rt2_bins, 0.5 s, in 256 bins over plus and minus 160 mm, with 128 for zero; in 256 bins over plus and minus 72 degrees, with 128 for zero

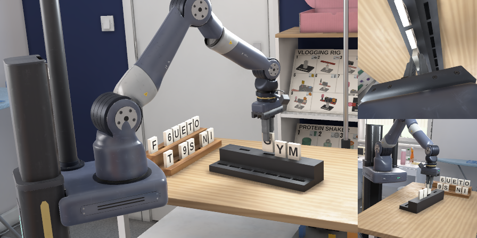R 575 103 925, 0 0 -100, -88 -47 0, 11. Base. Camera -296 -1511 1472, 32 91 -25, 93 -35 -7

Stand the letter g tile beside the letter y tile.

0 127 128 119 128 128 128 255 128 128 128
